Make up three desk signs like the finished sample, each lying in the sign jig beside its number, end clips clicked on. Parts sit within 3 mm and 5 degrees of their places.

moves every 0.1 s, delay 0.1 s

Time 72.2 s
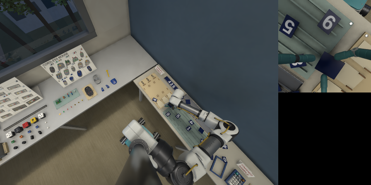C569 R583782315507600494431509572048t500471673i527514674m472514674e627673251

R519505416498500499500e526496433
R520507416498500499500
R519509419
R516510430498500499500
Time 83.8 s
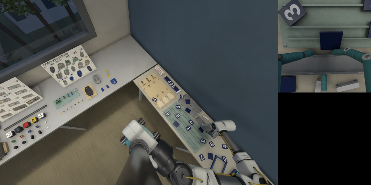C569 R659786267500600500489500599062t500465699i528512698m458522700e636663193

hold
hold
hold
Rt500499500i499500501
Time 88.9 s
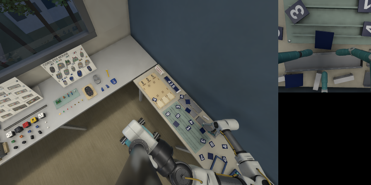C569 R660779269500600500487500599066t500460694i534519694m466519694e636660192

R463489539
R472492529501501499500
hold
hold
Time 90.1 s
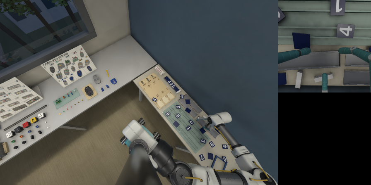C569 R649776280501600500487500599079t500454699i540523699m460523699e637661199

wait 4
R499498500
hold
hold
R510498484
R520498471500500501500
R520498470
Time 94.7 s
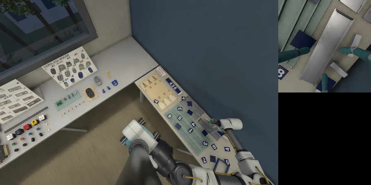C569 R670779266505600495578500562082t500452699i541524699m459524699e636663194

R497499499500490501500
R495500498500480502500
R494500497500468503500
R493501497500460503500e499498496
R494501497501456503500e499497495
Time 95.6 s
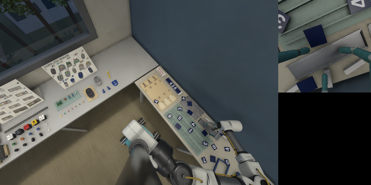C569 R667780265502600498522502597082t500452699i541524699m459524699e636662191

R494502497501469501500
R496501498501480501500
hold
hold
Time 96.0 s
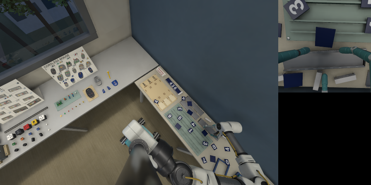C569 R666781264500600500484500599082t500452699i541524699m459524699e636662190

hold
hold
R497504501
R496510503499501499500
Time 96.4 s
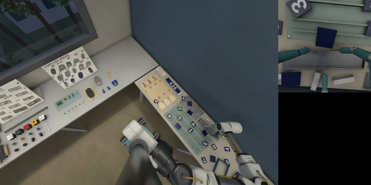C569 R665781264500600500480500598082t500452699i541524699m459524699e636662190

R496512503
R497510502t500503500i498498500m502498500
R498507500t500505500i496497499m504497499
R498504500t500505499i496497498
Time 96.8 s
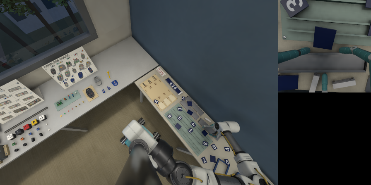C569 R665785265500600499481501598079t500454699i540523699m460523699e636663192

R499502500t500503498i498499500m502499500
R499501500t500508499i489495499m512494499
Rt500516499i480490498m521488497
R499502500t500517498i477488496m525486495
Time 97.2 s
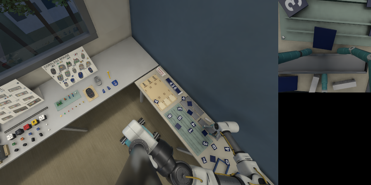C569 R665786265500600500481500598069t500460698i535518698m462522699e636664192

Ri483495497m523486496
Ri488503498
R498500500t500510499i488507499m522485496
R498497500t500509499i488508499m521484496
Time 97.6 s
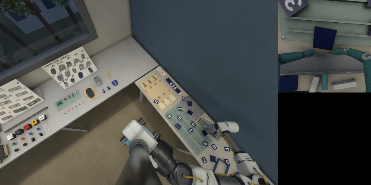C569 R666786265501600500481500598060t500465698i528510697m462522699e636664192

R498493500i487508499
R499488500i486507498m522483496
R499481500t500510498i483503497m529479493
R498477500t500512497i484491495m531483493
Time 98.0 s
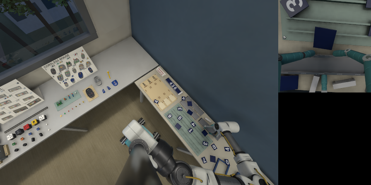C569 R665784265501600500481500598060t500467698i526515698m459522700e636664192

R498481500
Rm532483493
Ri484501496
Ri484504497m529480492
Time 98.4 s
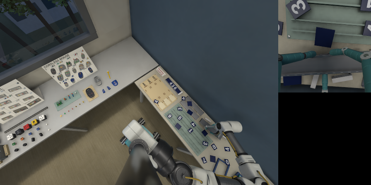C569 R665779265500600500481501598054t500470697i525506696m461523700e636662190

hold
hold
Ri484504497
hold
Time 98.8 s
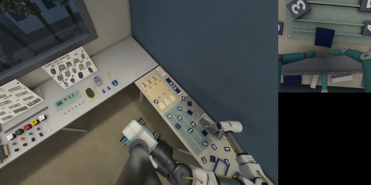C569 R665779265500600499481501598054t500470697i524507696m460522700e636662190

Ri484505497m529480492
hold
hold
hold
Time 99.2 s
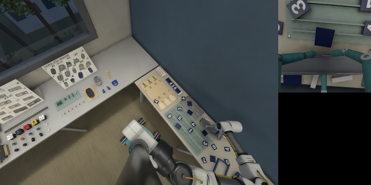C569 R665779265500600499481501598055t500470697i523508696m459521700e636662190

Ri484505497
hold
hold
hold
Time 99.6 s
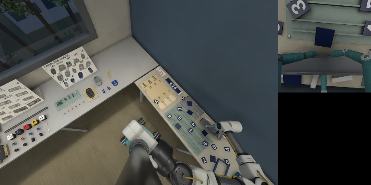C569 R665779265500600499481501598055t500471697i523509696m458521700e636662190

R497501499
R495504498
R495508497
R496510498i485505498m532482493
R497510499
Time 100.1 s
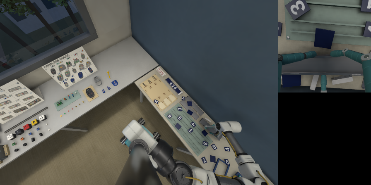C569 R664781264500600499481501598055t500471697i523509696m458521700e635662190

R498509500
R498507499i484505497
R499505499
hold
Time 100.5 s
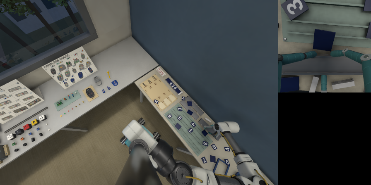C569 R664785264500600499481501598055t500471697i523510697m458522700e635664191

R499501500t500505499i490500497m525486495
Rt500502500i496501499m508495499
Rt500500502i500500501m499500500
Rt500499502i501501501m499500500
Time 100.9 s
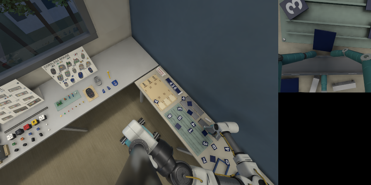C569 R664786264500600499481501598055t500471697i523509697m458523700e636664191

Rt500498501i501502501m499500500
Rt500497500i502502500m499500500
Rm499501500
Ri502502500
Ri501501500
Rt500493501i507506501m501500500
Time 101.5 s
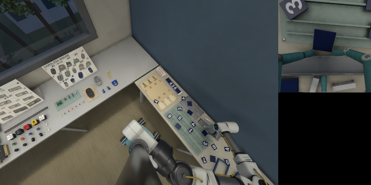C569 R664786264500600499481501598063t500467699i527512698m455524700e636664191

Rt500489501i510508502m503500500
Rt500490501i511508501m504499500
Rt500494500i507505500
Ri504503500m503499500
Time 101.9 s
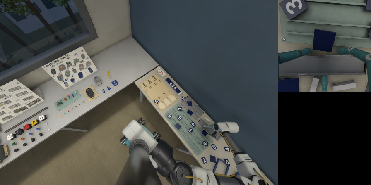C569 R664786264500600499481501598078t500456700i537520699m457524700e636664191

hold
Rm502499500
Rm502499500
R498497500
R498495500
hold
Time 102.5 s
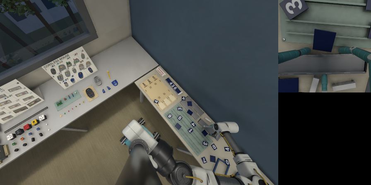C569 R664786264500600499481501598080t500454700i540522700m459523700e636664191

Rm501500499
hold
R499498500
Rm500500501
hold
R499494500
R499487500
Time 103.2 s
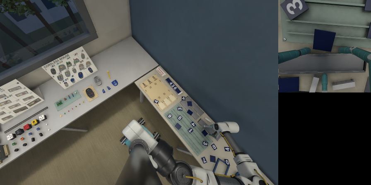C569 R664785264500600499481501598080t500454700i540522700m459524700e636664191

R499485500500494500500t500499500i501501500e500492497
R499488500500484500500m500500499e500493498
R498494500500471500500i501501500e501495502
R499497500500460500500
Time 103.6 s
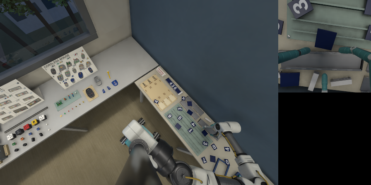C569 R664781264500600500472501596080t500453700i540523700m459523700e636662190

R499498500500453501500
R499499500500449501500
R499499500500448500500
R499499500500447500500t500499500e501498503
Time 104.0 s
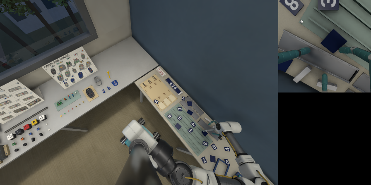C569 R664781264500600500429500570081t500453700i541523699m459523699e636662190

R499499500500447500500
R500499500500447500500
R500499500500447500500
R500499500500448500500e500498501
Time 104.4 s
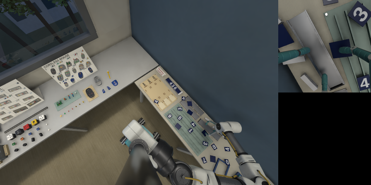C569 R664781264500600500402500518081t500452700i541523699m459523699e636661190

R499499500500448500500
R499498500501448500500
R499499499500452500500
R500499499500459500500e500498501
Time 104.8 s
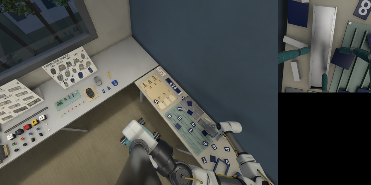C569 R665781264499600500408499461081t500452700i541523699m459523699e636660191

R499499499500471500500
hold
R499498501500493500500
hold
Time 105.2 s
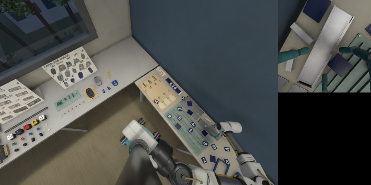C569 R665782264499600500425499434081t500452700i541523699m459523699e636660191

hold
hold
R500504498501499499500
R501510495501498498500
R501513495
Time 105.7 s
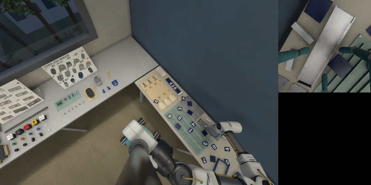C569 R665782264499600500425499434081t500452700i541523699m459523699e636660191

R500511496t500503500i497499500m502499500
R499507499t500505500i496498498m504498500
R499504500t500505499i496498497m504498499
R499502500t500504496i497498498m503498498
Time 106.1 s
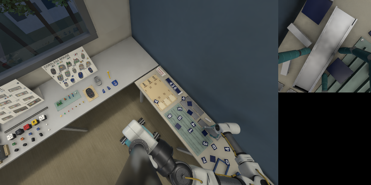C569 R666786263501600500426501433075t500456700i537522698m462522699e636662192

R499502500t500504500i493495500m505496500
Rt500508500i489492500m510493500
Rt500511500i487491499m514491499
R499502499t500512499i491492499m512491499
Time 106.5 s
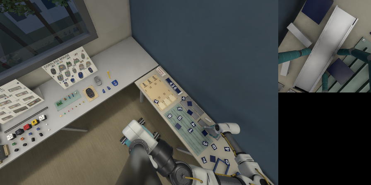C569 R666786263500600501426501433068t500457699i531520698m466521698e636662192

Rt500515498i494491492m509491499
R498500499t500513498i495490492m505491499
R499497499t500513499i497490494m504490500
R499493499i494493497m508492499
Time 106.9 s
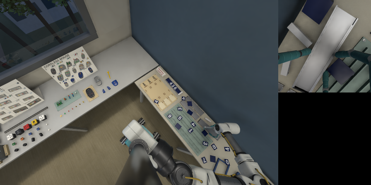C569 R666786263500600501426501433062t500457699i527519692m470520698e636662192

R499488499
R498481500
R498478500
R498481500t500513498i497493499m505491498
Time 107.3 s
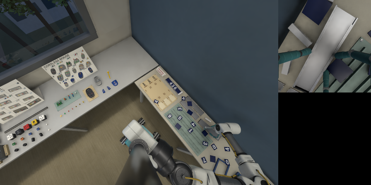C569 R666783263501600500426501433060t500457699i525519691m472521699e636660190

hold
hold
hold
Ri498493499m504490498
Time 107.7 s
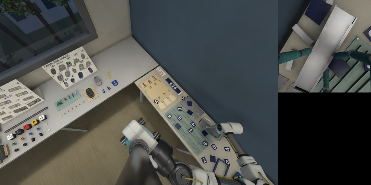C569 R666780263501600500426501433060t500457699i525519691m472521698e636660189

hold
R493495507
R482491518i499492499m504489498e503496512
R467488534
R454487547500501500500
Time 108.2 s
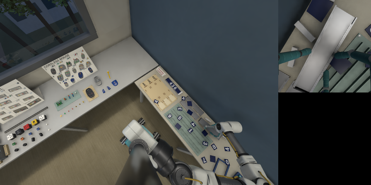C569 R663778266501600500426501433060t500457699i525518691m472521698e636659190

R446488556m503489499
R442489561500502500500e505501545
R440491562500502500500e504501551
R440492563500502500500e502501556
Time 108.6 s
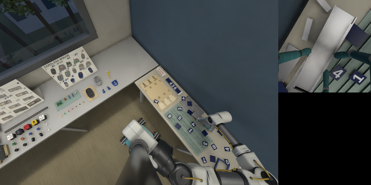C569 R647775284501600500425501434060t500457699i525518691m472520698e637659201

R439494562500502500500i500493500m503488499e499503557
R440494562501502500500e495506560
R440495562501503500500e492506560
R440497562e488509562
